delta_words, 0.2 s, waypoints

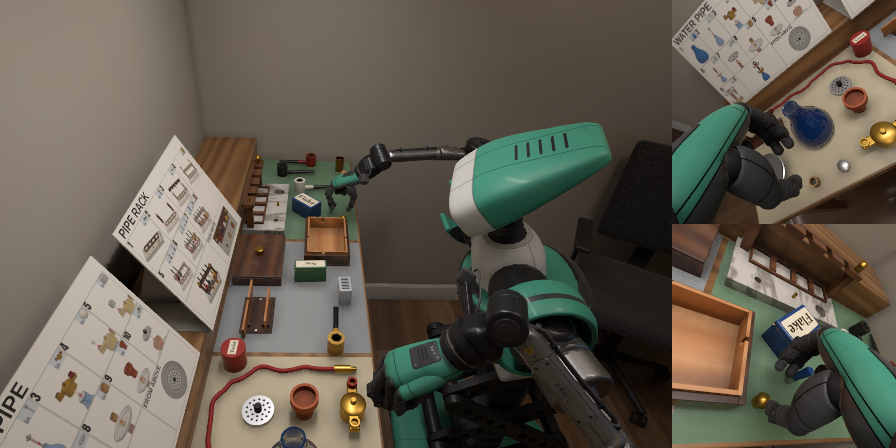R 55 803 1195, -2 100 0, -94 -1 33, 35, tips 15 22 124, 23 72 125, 6 72 125, -10 40 66, -22 39 60. L 129 604 389, 0 100 0, 100 0 3, 31, tips 15 -24 124, 23 -70 125, 6 -70 125, -10 -41 66, -21 -39 59. Base. Camera 867, 3 59 81, 100 -5 0

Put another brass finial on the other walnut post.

R right 9 down 8 ccw 1 tipright 1 open 1t500500500i500500500m500500500r500500499l500500500 L right 0t500500500i500500500r500500500l500500500
